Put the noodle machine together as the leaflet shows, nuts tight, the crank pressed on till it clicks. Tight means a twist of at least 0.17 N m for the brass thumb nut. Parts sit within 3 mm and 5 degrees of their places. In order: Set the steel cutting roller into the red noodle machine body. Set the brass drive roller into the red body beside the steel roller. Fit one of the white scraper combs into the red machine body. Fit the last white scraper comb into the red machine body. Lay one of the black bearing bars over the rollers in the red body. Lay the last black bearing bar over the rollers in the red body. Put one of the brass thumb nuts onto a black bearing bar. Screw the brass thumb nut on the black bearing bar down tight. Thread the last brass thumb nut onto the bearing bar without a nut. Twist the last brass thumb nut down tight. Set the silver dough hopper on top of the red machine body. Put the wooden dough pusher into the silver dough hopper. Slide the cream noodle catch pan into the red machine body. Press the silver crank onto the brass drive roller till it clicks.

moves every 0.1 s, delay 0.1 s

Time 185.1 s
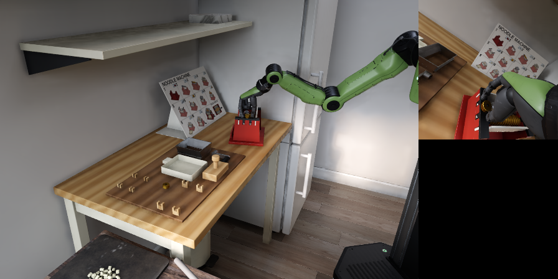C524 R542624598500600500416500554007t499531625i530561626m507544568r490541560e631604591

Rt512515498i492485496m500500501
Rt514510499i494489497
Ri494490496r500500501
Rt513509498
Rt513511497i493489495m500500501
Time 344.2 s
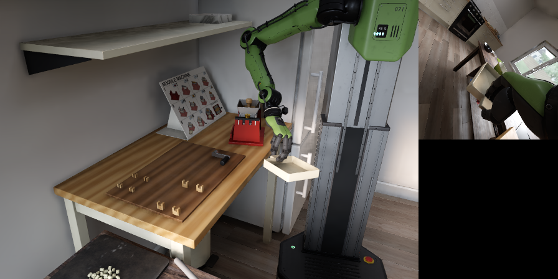C524 R559630506478594474541484410021t515531623i523567625m507567625r490542556e544544597

R515513503494503503500t503528488i499485495m498483492r500501499
R515514503494504503500
R515514502495504502500
R513512502496504502500
R510510502498503501500
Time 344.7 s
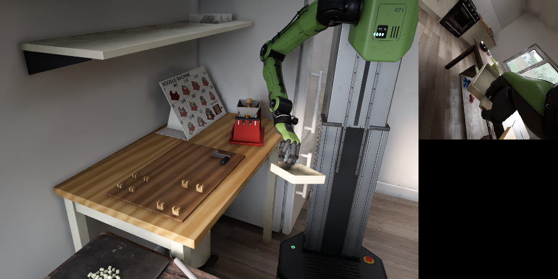C524 R567637507471590466535477409021t515531623i523566625m505566625r490543555e566558605

R507507501499502501500
R503502500499501500500
hold
hold
hold
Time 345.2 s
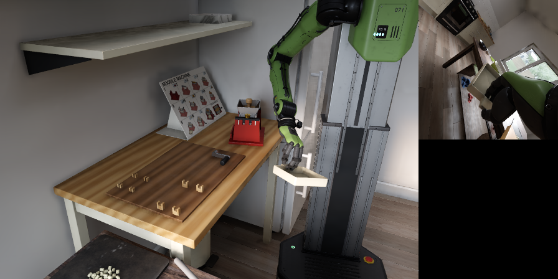C524 R569639508469589466533476409021t515531623i523566625m505566625r490543555e575562607

R501500500
hold
hold
hold
B502500497
B509500487
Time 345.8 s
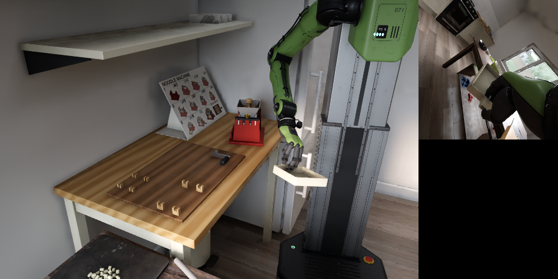C524 R569640508469589466533476409021t515531623i523566625m505566625r490543555e575562607

B519500471
B529499456
B538498444
R499501498 B544497436
B548497431
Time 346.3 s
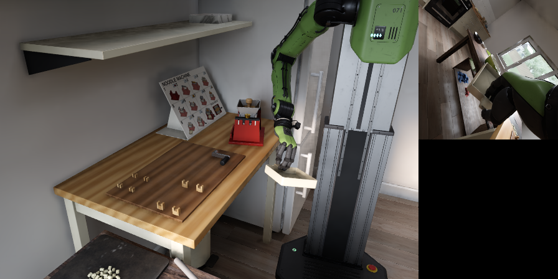C524 R561639507465589470522476405021t514531623i523566625m505566625r490543555e578562604

B550497428
B550497427
R500500500 B547497429
B543497436
B536498447
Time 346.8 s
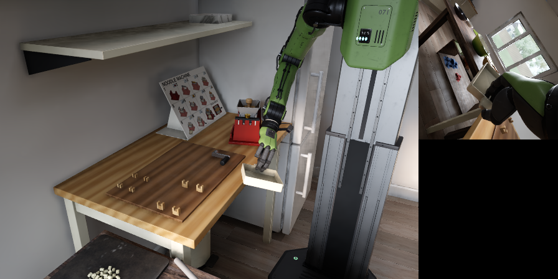C524 R542640507459589480496476403021t514531623i523566625m505566625r490543555e585562596

R501499501 B528498460
Rt502528489i498484495m500483492 B519499473
B509499488
B500499494
B494499489
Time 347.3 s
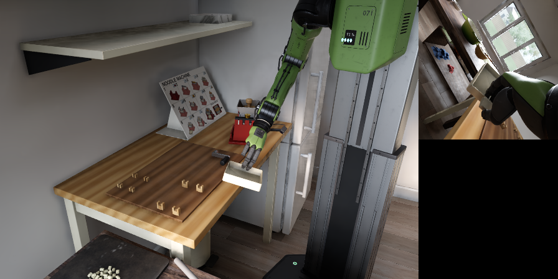C524 R533640509457589486483477404021t514530623i523566625m506566625r490543555e587561592

B490500478
B486500466
B482500457
B478501449
B474501441
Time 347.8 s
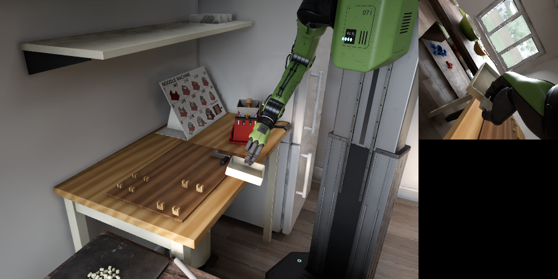C524 R537640520455589489475477406021t513530623i523566625m506566625r490543555e599561598

Rt505528489 B471501434
B469502427
B466502421
B464503418
B463503416
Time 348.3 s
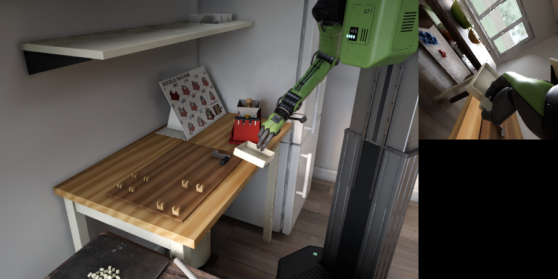C524 R555640550454589500454476415021t514530623i523566625m506566625r490543555e633561612

B463503414
B463503415
R500500499 B463503416
B464503419
B465503422
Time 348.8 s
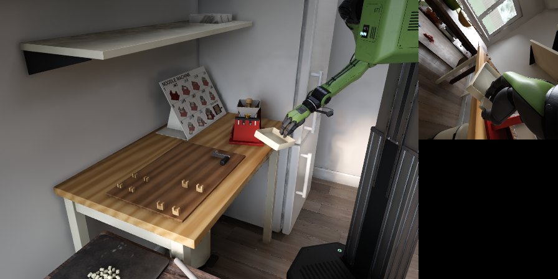C524 R587640581456589514430476432021t514530623i523566625m506566625r490543555e679561616

B467503427
B470503433
B473502441
B476502450
B480502458
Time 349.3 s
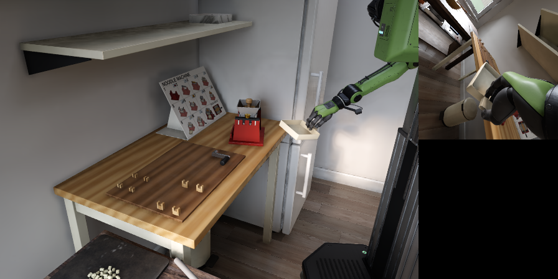C524 R620640599461589525415476453021t514530623i523566625m506566625r490543555e719561609

B484501465
B488501475
R498499499 B492501485
B497501494
hold
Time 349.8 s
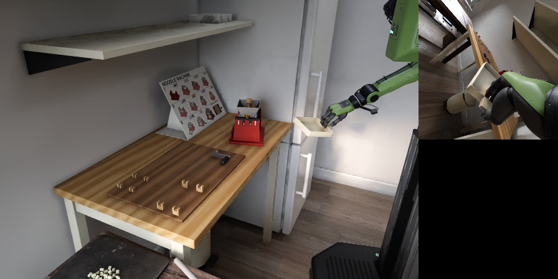C524 R637640604465589529410476463021t514530623i523566625m506566625r490543555e736561602

hold
hold
hold
hold
R492504504500504499500 B500500500
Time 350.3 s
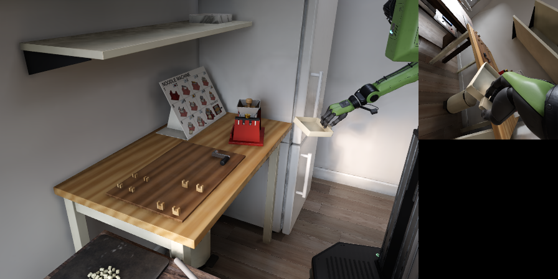C524 R637640604465589529410476463021t514530623i523566625m506566625r490543555e736561602

R482509509499509496500
R470512511498515494500
R462513511496518493500
R457512508494520492500
R455509504491520491500
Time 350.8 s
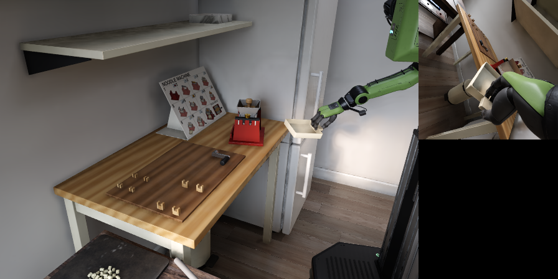C524 R626644608478592532403483482021t514530623i523566625m506566625r490543555e726573596

R455504498490518492500
R458499494490515493500
R468496492491511494500
R478495493494507496500
R490497496497504498500
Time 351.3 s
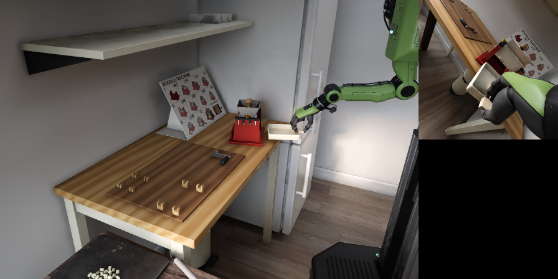C524 R606647607499598521401497512021t514530623i523566625m506566625r490543555e701589586

R497499498499501500500
hold
hold
hold
hold
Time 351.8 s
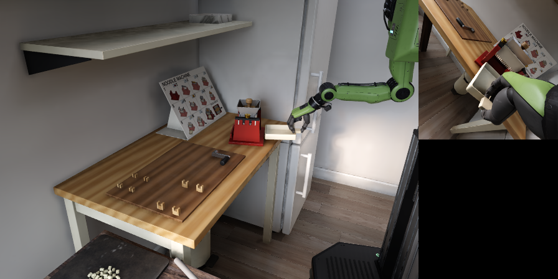C524 R602646605503599517401500517021t514530623i523566625m506566625r490543555e697591584

Rt505528489i498484494
hold
hold
hold
R495503503500501502500
R490506505500502504500
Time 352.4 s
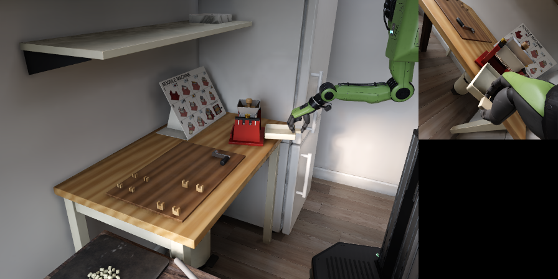C524 R602646605503599517401500517021t515530624i523566625m506566625r490543555e697591585

R490504504500501503500
R492501502
R491499501
R490500502
R486501503
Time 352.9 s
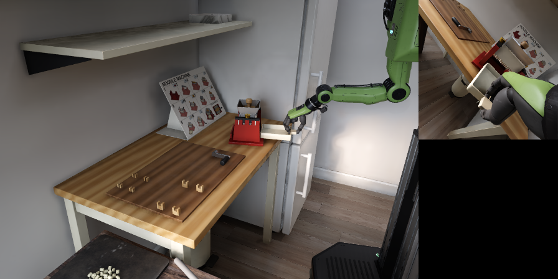C524 R598648607500599516402497518021t515530624i523566625m506566625r490543555e694592585

R481501504
R475499505t500530489m500487494
R469499507t497533488i499488496m500492497
R464499510t498539485i500493498m500495498
R461500512m500499500
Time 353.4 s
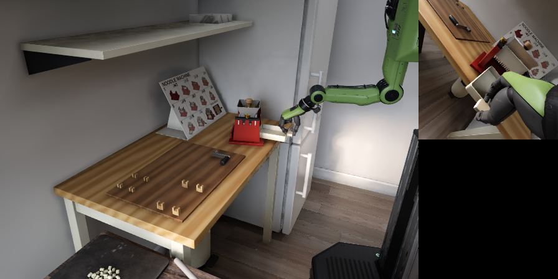C524 R591649607502599516402499519021t524519626i522556621m505553619r490543555e685593584

R462500513
R465499514t493544485i500501500
R477500511t491533490i500502501m500505502r500499503
R484496509t489518497i501509503m501513505r500497506
R487488509t487505500i501514504m501517506r500499507
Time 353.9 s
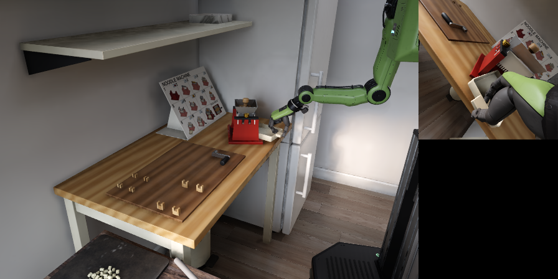C524 R579650608502599515402499519020t533520624i522556622m505553620r490543556e673594585

R490483509t487503501i501513503m501514504r500498508
R505485506501500501500t486507500
R521491501t485513499
R531498496t486516498
R531504494t487513497
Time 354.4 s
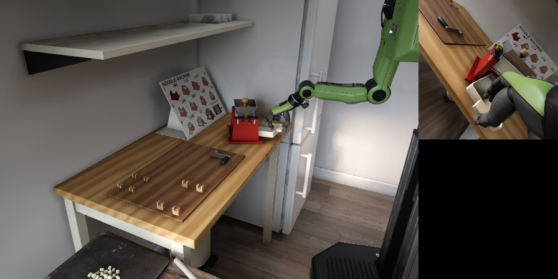C524 R581644610500599517402497519039t520517625i523571626m507571625r490540566e677593586

R520512496t496503499
R505516499t502497501
R491513502
R482506504t504496501
R478501504
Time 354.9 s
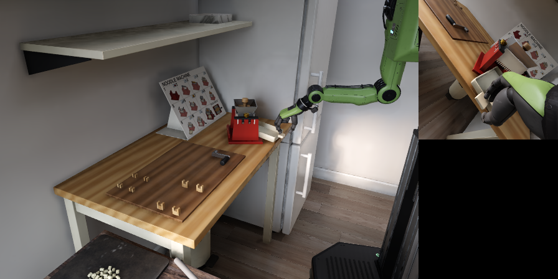C524 R588649609500599517402497518031t513524624i523570626m507571625r490540566e684593585

R478500504t501499500
R481499503
R486500503
R490501502t500503500
R493501501
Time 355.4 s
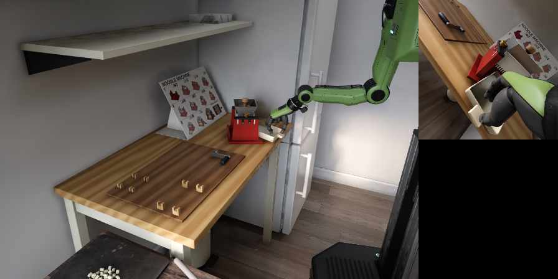C524 R578649611500599517402497518035t515521625i523571626m507571625r490540566e673593586

hold
R499500500t500503500
Rt501503499
R499500501
hold
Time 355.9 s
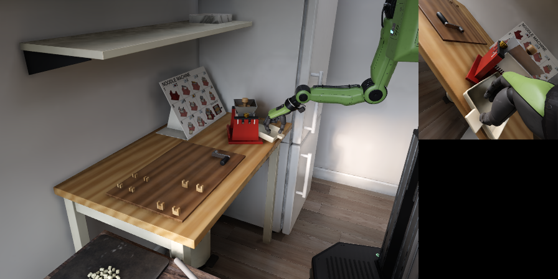C524 R576649611500599517402497518033t515523625i523571626m507571625r490540566e671593586

hold
hold
hold
R502495500499502502500
R504489500497505504500t500497500i500504500m500504500
R505490499496506505500t500494500
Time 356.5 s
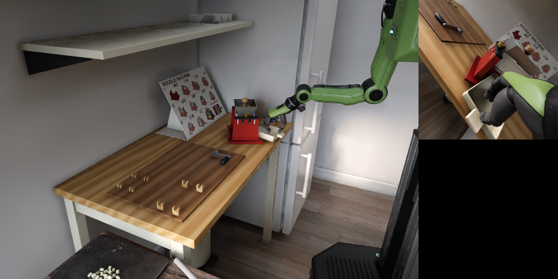C524 R576648611499599515402496521032t515524624i523571626m507571625r490540566e672593586

R506493499496507505500
R506495499495507506500
R506496499495507506500
R507498499495507506500
R507498499495507506500
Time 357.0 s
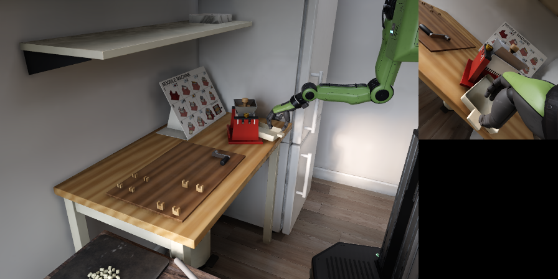C524 R579644610490599507406488533041t515518624i523575626m507575626r490540566e679593587

R506498498494506506500
R506498497494506506500
R506499498494506506500
R506499498494506506500
R506500498494505506500
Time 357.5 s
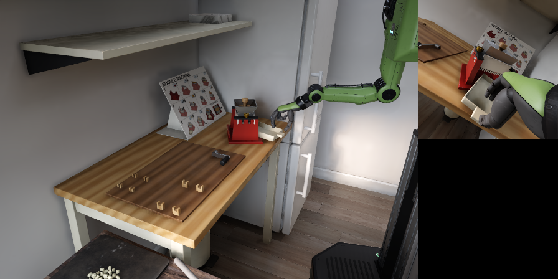C524 R582643609480598498413483546042t515518624i523575626m507575626r490540566e685592587

R506501498495504505500
R503501499
R501501500499501501500
R500501500
hold
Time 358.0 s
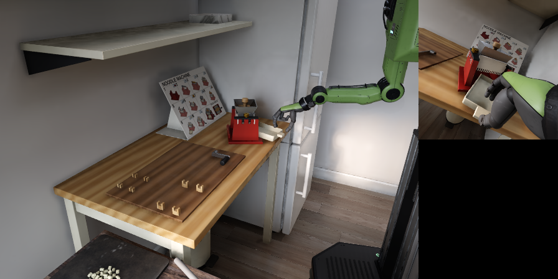C524 R584644608473596494416480551042t515518624i523575626m507575626r490540566e689592588

hold
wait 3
R499502500500501495500
R498505500499501492500
R497511500499501493500
R499517501499501495500
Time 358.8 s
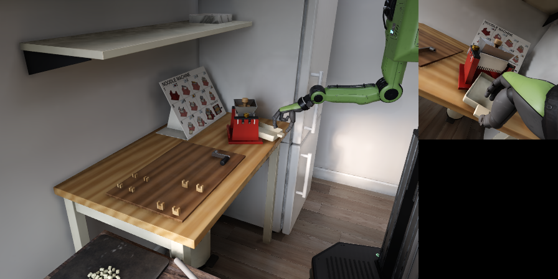C524 R584645608479598493416486552042t515518624i523575626m507575626r490540566e687592587

R500518501499501497500
R500514500
hold
R500502500
hold
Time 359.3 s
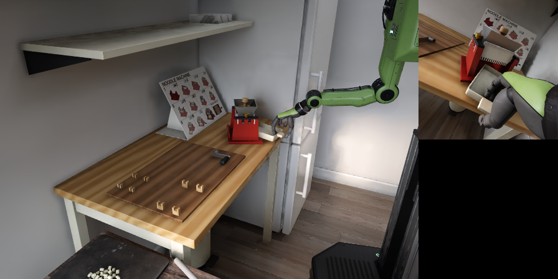C524 R583652608484598492416491553042t515518624i523575626m507575626r490540566e683593586

Rt500508501i500490500m500491500
Rt500512501i500487500m500488500
Rt500512500i500488499m500488499
Rt500505500m500494500
Rt500507498i500495499m500497499
Rt502521493i498489497m499492496r500501498
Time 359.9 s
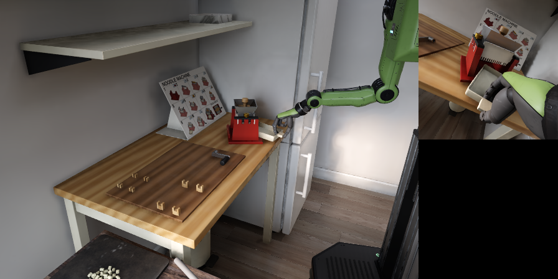C524 R583652608484598492416491553024t515526625i524564626m507565626r490540566e683593586

Rt504534486i497484494m499486493r500500497
Rt504536485i497482493m499485492
Ri498480492m499483492r500500497
Ri498480493r500500497
hold
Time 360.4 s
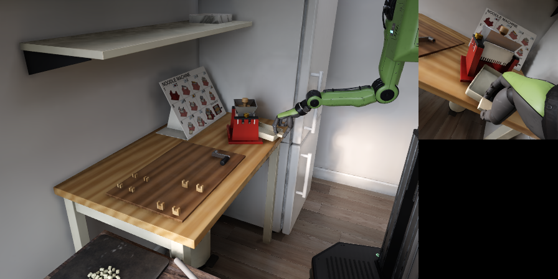C524 R583652608484598492416490553021t515528624i524564626m507564625r490540563e683593586

Ri496481493m499484493r500500497
hold
Rt504533487i497482494m499485494r500501497
Rt504532487
Rt504531488i498482494r500501498
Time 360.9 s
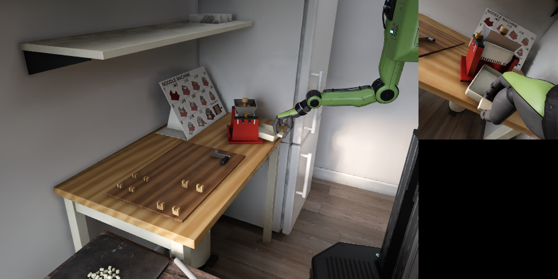C524 R583652608484598492416491553021t515528624i524564626m507564625r490541558e683593586

Rt504530488i497483494m499486494r500501499
Rt504529489i497484494r500501499
Rt504528490m499487495r500501499
Rt504527490i498485495
R503498499
R509493499
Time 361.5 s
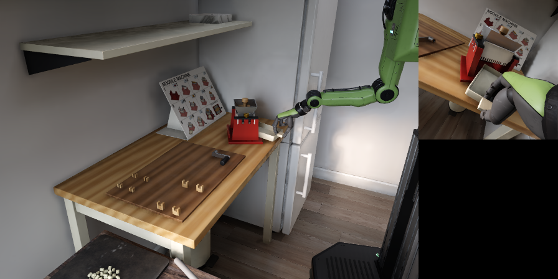C524 R583652608484598492416490553021t515528624i523564626m506564625r490543556e683593586

R515491500
R519491500t503528490i498483494m499486494
R522493500
R522495500
R522496500
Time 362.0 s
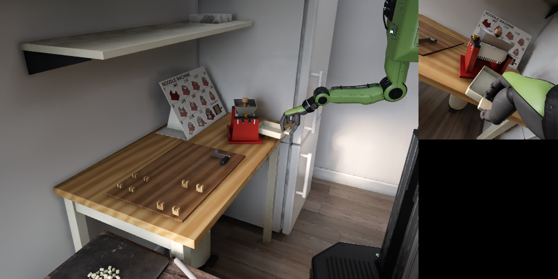C524 R593648608484598492416490553021t515528624i523564626m506564626r490543556e692591588

R522496500
R521496500
R520496500
R518488496500499501500
R516476490499499503500
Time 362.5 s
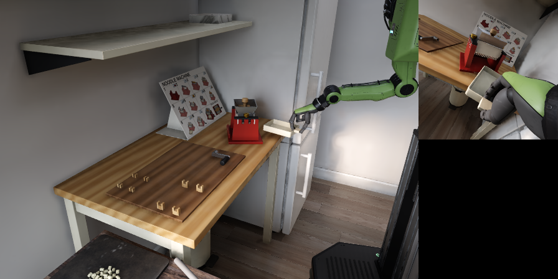C524 R604646608484598492416490553021t515528624i523564626m506564626r490543556e704587591

R516466484498498505500
R518462478498497507500
R519461475497497507500
R519462474496497507500
R517467477496497506500
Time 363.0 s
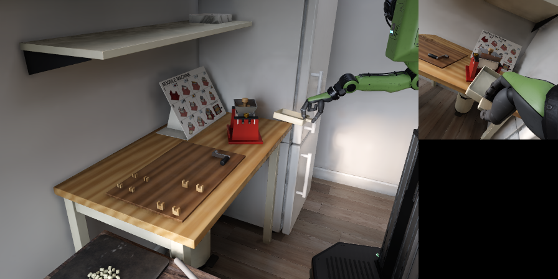C524 R613628598475596487415484550021t515528624i523564626m506564626r490543556e719580592

R513475482497498505500
R508485489498498503500
R503494496
hold
hold
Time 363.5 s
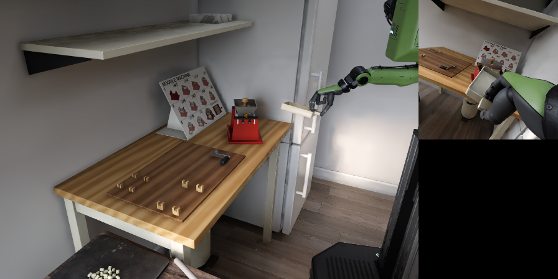C524 R618618591470594482414482548021t515528624i523564626m506564626r490543556e728573592

hold
hold
Rt502528490
hold
R498500499
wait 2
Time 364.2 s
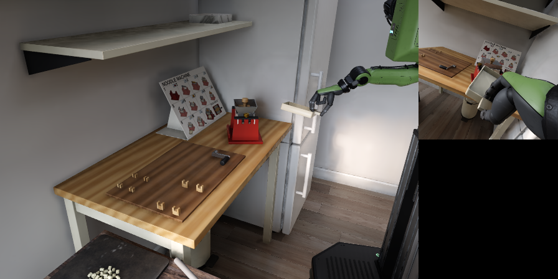C524 R618619591470594482414482548021t515528624i523564626m506564626r490543556e728574592

hold
hold
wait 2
B500500502
B500500507
B500500515
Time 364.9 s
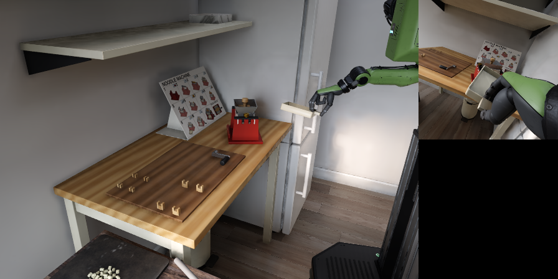C524 R618619591470594482414482548021t515528624i523564626m506564626r490543556e727574592

B500500524
B500500533
B500500540
Rt501527490 B500500547
B500500553
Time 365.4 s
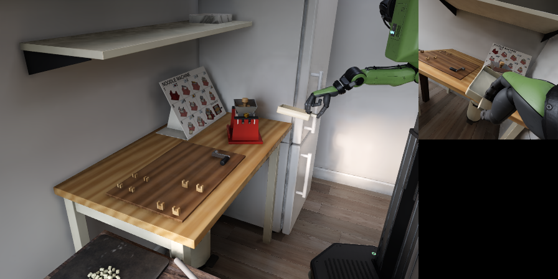C524 R611619583472594479409482538021t515528624i523564626m506564626r490543556e721574596

R499500499500500501500 B500500560
B500500565
Rt503528489i498482493m500485493 B500500570
B500500574
B500500578
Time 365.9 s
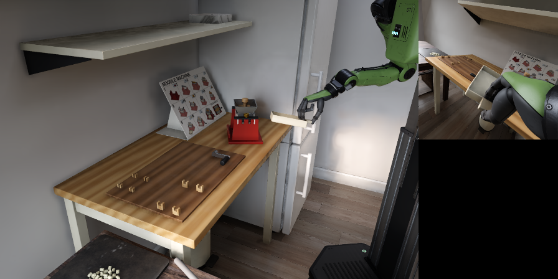C524 R600619564477593473403481516021t514528624i524563626m506564626r490543556e705574602

R499499499t503531488i497482493 B500500581
Rt504533487m499484492 B500500583
Ri496481493 B500500584
B500500585
B500500585
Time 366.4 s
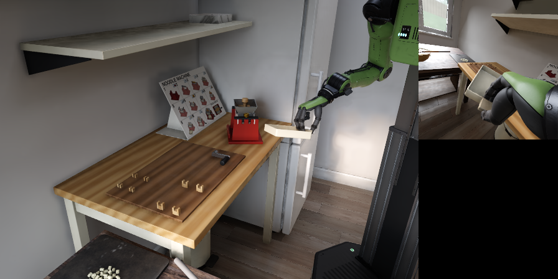C524 R592619537487593467403481486021t514528624i523563626m506564625r490543556e681574605

Rt504534486i498480492m499483492 B500500584
B500500581
Rt505534486 B500500579
B500500575
B500500571
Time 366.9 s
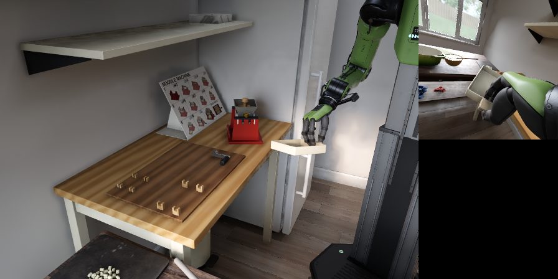C524 R593619509497593465412481457021t514528624i523563626m506564625r490543556e658574601

B500500566
B500500560
B500500554
Rt504533487m500484492 B500500547
B500500540
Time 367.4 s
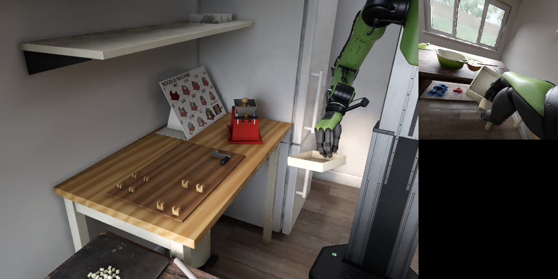C524 R600619489505593465424481438021t514528624i523563626m506564625r490543556e641574592

R500500500 B500500532
B500500525
B500500517
R499499500t504532488i497481493 B500500508
B497500501
